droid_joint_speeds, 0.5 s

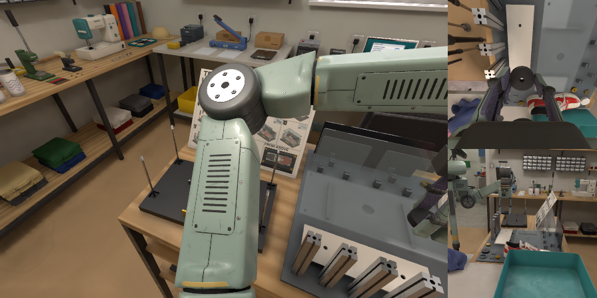R joints 2 114 69 107 60 101 0, 421 -370 215, 0 0 -100, 90 -44 0, 45. Torso joints 619. Base. Head -4 40. Camera 241 -5 538, 76 -5 -64, -6 -100 0

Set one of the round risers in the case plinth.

[-0.68, -0.18, -0.26, 0.28, -0.02, 0.15, 0.34, 0.70, 0.001, 0.000, 0.000, 0.000, 0.00, 0.00]
